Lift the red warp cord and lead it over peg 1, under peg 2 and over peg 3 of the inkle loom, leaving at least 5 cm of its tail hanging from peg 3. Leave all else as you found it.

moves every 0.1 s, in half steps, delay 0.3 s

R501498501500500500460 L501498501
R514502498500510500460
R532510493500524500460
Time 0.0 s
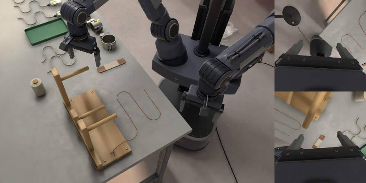C555 R450689423500600500407500537110e498626485 L558695364500600500407500537110e620627411

R556518484500544500500
R575524478500562500500
R585528475500570500460
R588530475500572500460
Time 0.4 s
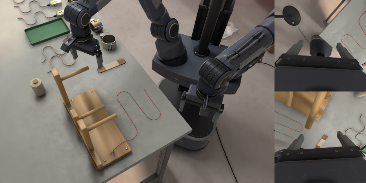C555 R456692421500600500415500553099e500625486 L558695364500600500407500537110e620627411

R589530473500574500460
R591530472499576501470
R589530473497576500500
R589530473499576499500
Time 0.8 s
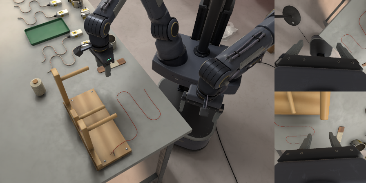C555 R476699415500600501459499591034e503623486 L558695364500600500407500537110e620627411

R588528475499574499500
R589530473500576500500
R589532473500576500500
R588532475499574499500
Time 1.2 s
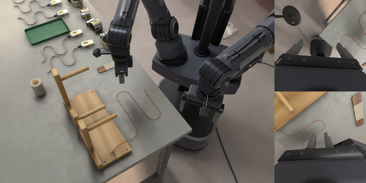C555 R494706409500600500512500599026e505623483 L558695364500600500407500537110e620627411

R589532473499576499500
R588532475500574500500
R579544477500566500500
R565558482499556499500
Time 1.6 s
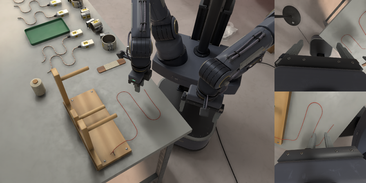C555 R512713403500600500562500579026e507623475 L558695364500600500407500537110e620627411

R542562489499538499500 L501500501
R520556495500518500500
R507536499499506501500
R501514501
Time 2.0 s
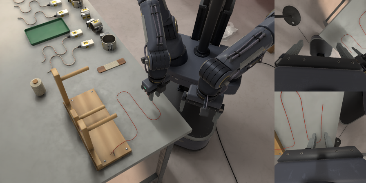C555 R524725399500600501585500553026e511624465 L558695364500600500407500537110e620627411

R501502501
hold
R501498501500500500490 L501498501
R501502501
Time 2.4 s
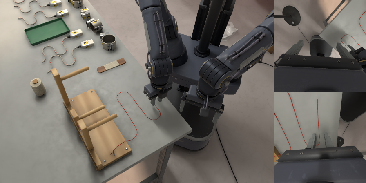C555 R524728399499600500585500552026e511625462 L558695364500600500407500537110e620627411

R500506500
R499508501
R499508501
R500510500
R500510500e490506492
R499510501e490506492
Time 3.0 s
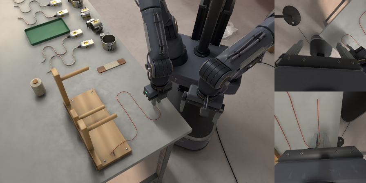C555 R524730399499600500585500552016e511625461 L558695364500600500407500537110e620627411

R500510503
R501510501
R501508501
R501508501
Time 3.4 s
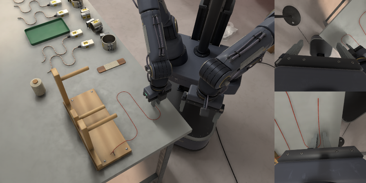C555 R524732399499600500585500552016e510626459 L558695364500600500407500537110e620627411

R501510501
R501498501
hold
hold
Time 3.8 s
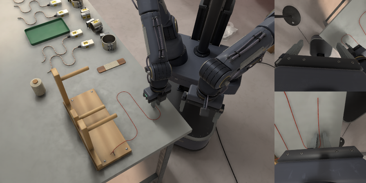C555 R524733399500600500585500552016e510626458 L558695364500600500407500537110e620627411

hold
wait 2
R512500508500482500493
R525500515500462500500
R540500526500438500500
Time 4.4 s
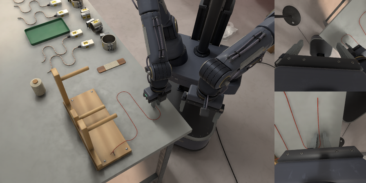C555 R524733399499600500585500552016e510626458 L558695364500600500407500537110e620627411

R547500531500420500500
R552500534501408499500
R554500532501404499500
R547500528500404500500
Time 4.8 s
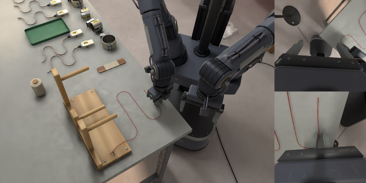C555 R530733402499600500564500576008e510626460 L558695364500600500407500537110e620627411

R541500525500404500497e487506498
R530500519501410499500
R519502512501424499507
R508508506500454500500
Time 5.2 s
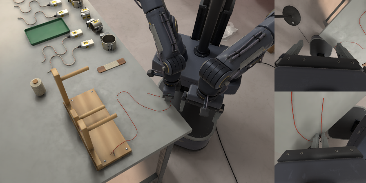C555 R541734408499600500491500600002e509626460 L558695364500600500407500537110e620627411

R503514503499484499500
R500516503
R500514500500500500493
R500508500
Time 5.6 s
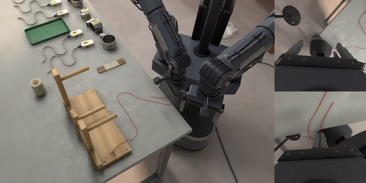C555 R543735410499600500457500590006e507627459 L558695364500600500407500537110e620627411

R501502501
hold
hold
hold
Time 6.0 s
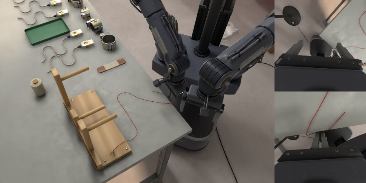C555 R543737410500600500456500590000e507628457 L558695363500600500407500537110e620627411

hold
hold
hold
hold
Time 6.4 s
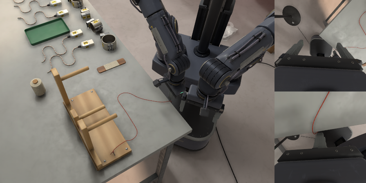C555 R543737410500600500456500590000e507628458 L558695364500600500407500537110e620627411

hold
hold
hold
hold
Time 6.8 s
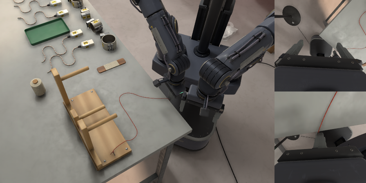C555 R543737410500600500456500590000e507628458 L558695364500600500407500537110e620627411

hold
hold
hold
hold
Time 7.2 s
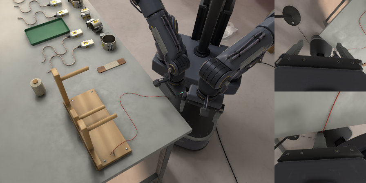C555 R543737410500600500456500590000e507628458 L558695364500600500407500537110e620627411

hold
hold
hold
hold
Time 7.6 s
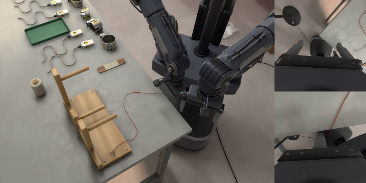C555 R543737410500600500456500590000e507628457 L558695364500600500407500537110e620627411

hold
hold
hold
hold
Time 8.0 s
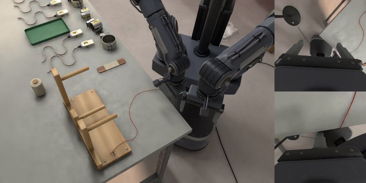C555 R543737410500600500456500590000e507628458 L558695364500600500407500537110e620627411

hold
hold
hold
hold
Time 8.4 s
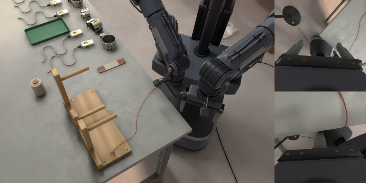C555 R543737410500600500456500590000e507628458 L558695364500600500407500537110e620627411

hold
hold
hold
hold
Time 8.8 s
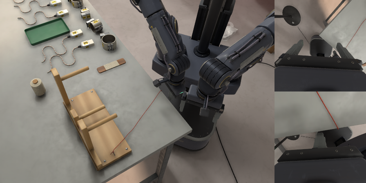C555 R543737410500600500456500590000e507628458 L558695364500600500407500537110e620627411

hold
hold
hold
hold
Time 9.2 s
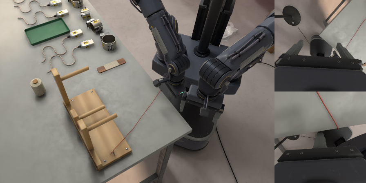C555 R543737410500600500456500590000e507628457 L558695364500600500407500537110e620627411

hold
hold
hold
hold
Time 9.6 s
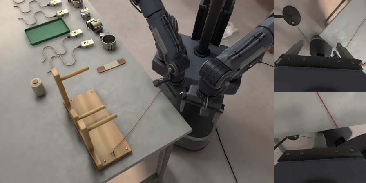C555 R543737410500600500456500590000e507628457 L558695364500600500407500537110e620627411

hold
hold
hold
hold
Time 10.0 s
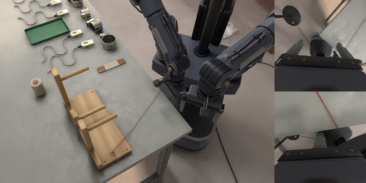C555 R543737410500600500456500590000e507628458 L558695364500600500407500537110e620627411

hold
hold
hold
hold
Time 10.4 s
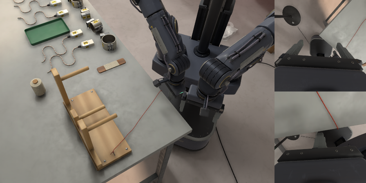C555 R543737410500600500456500590000e507628457 L558695364500600500407500537110e620627411

hold
hold
hold
hold
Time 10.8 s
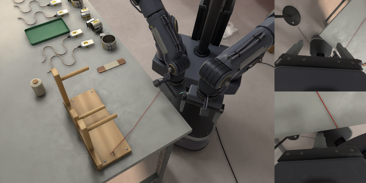C555 R543737410500600500456500590000e507628458 L558695364500600500407500537110e620627411

hold
hold
hold
hold
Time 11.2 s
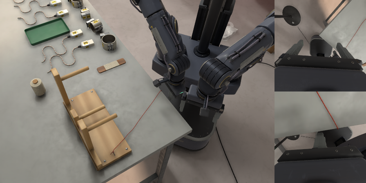C555 R543737410500600500456500590000e507628457 L558695364500600500407500537110e620627411

hold
hold
hold
R508500515495498510534
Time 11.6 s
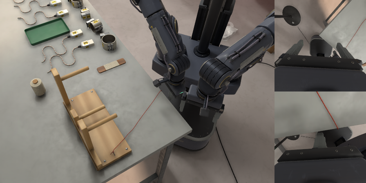C555 R543737410500600500456500590000e507628458 L558695364500600500407500537110e620627411

R514502530489496521500
R515504540486494529500
R505506541483494532500
R491508538483494532500
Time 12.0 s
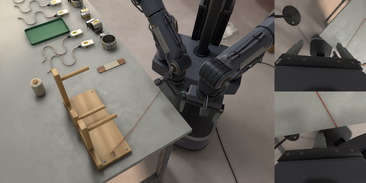C555 R545738414490599495454500589007e511626458 L558695364500600500407500537110e620627411

R481510536481494530500
R473516530483494529500
R466520520485496525500
R466524507491498517500
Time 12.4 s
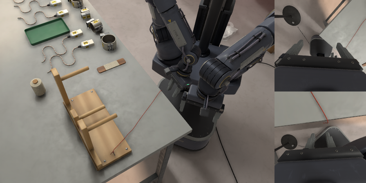C555 R543740421471594484451500587034e521623459 L558695364500600500407500537110e620627411

R470526497497498508500
R475526490
R475526487
R477522486e491514473
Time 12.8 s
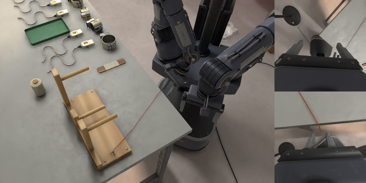C555 R536746422460588476449500586034e527624454 L558695363500600500407500537110e620627411

R479520489e491514475
Re495508486
R497502500
hold
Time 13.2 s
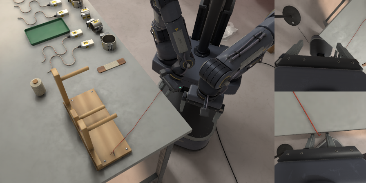C555 R531750419460588477449499586034e526627448 L558695363500600500407500537110e620627411

R500500500499500501466
hold
R501498501500500500500
hold
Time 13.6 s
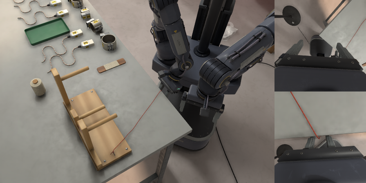C555 R531750419459588476449500586034e526627447 L558695364500600500407500537110e620627411

hold
hold
hold
hold
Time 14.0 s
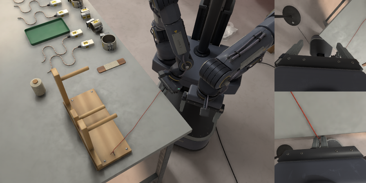C555 R531750419459588476449499586001e526627447 L558695364500600500407500537110e620627411

hold
hold
hold
hold
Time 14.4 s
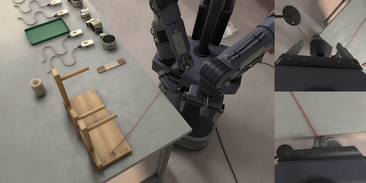C555 R531750419459588476449500586001e526627447 L558695364500600500407500537110e620627411

hold
hold
hold
hold
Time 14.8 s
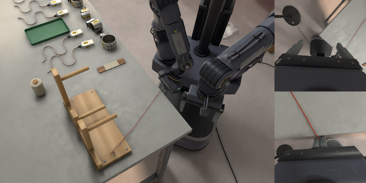C555 R531750419459588476449500586001e526627447 L558695364500600500407500537110e620627411

R508484506502500496500
R519468512505500490500
R525454515506500486500
R522444512509500483500
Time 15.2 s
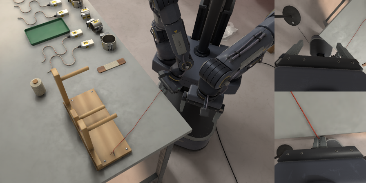C555 R532749420460589477449500586001e525626449 L558695363500600500407500537110e620627411

R514432506511500485500
R504426502511500485500
R489430497509500486500
R472436490508500488500
